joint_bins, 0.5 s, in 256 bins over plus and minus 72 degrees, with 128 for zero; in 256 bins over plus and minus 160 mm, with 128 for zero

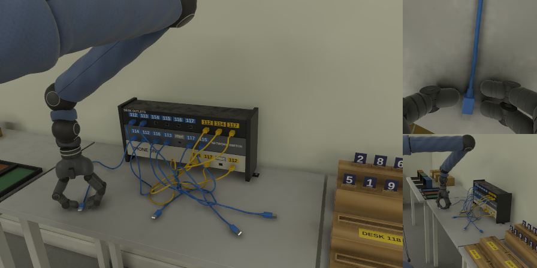R joints 96 15 -127 118 -58 -8 -109, 542 -26 2, -4 -5 -100, 46 -89 3, 26, tips 0 -25 158, 15 23 159, -15 24 160. Torso joints 718. Base. Camera -197 -680 624, 87 29 -39, 30 -95 -4

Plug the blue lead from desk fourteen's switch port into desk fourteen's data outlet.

128 128 128 128 128 128 128 26 128 132 128 128 123 128 128 121 127 128 128 128 128
